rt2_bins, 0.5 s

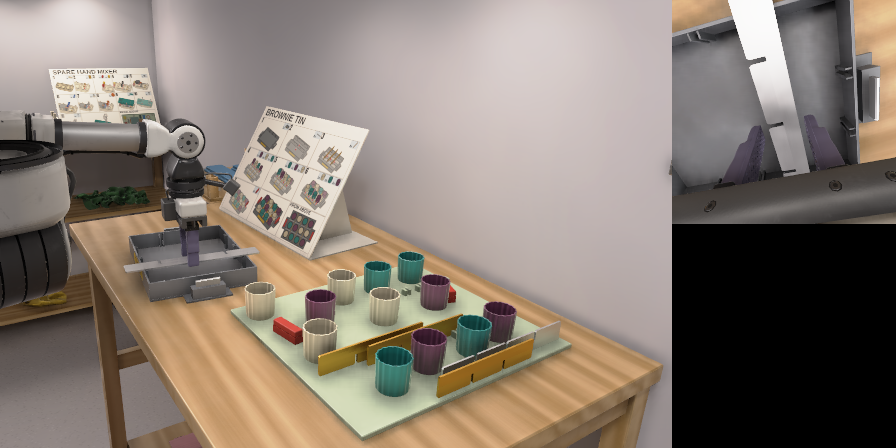R 554 355 48, 0 1 -100, -13 -99 -1, 44. Base. Camera 218 -647 467, 53 79 -32, 84 -55 3

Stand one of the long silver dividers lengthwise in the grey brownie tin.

0 130 129 158 117 130 128 146 128 128 128
